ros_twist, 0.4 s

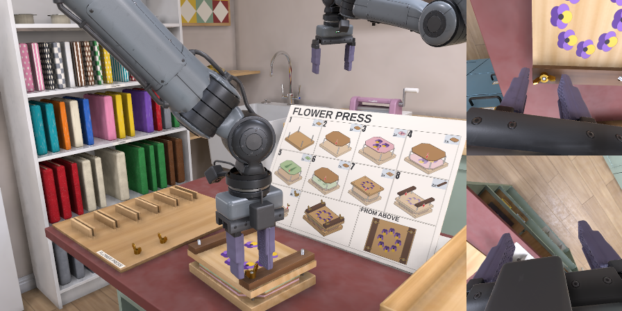R 662 -126 1200, 16 -3 -99, -2 -100 3, 94. L 76 318 943, 0 0 -100, 23 -97 0, 42. Base. Camera -509 491 1286, 94 -24 -26, -26 -96 -4

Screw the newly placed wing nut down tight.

right_twist: {linear: {x: 0.000, y: 0.000, z: 0.000}, angular: {x: 0.00, y: 0.00, z: 0.00}}
right_gripper: {position: 0.094}
left_twist: {linear: {x: 0.001, y: -0.001, z: 0.000}, angular: {x: -0.01, y: -0.01, z: 2.10}}
left_gripper: {position: 0.042}
cmd_vel: {linear: {x: 0.000, y: 0.000}, angular: {z: 0.000}}
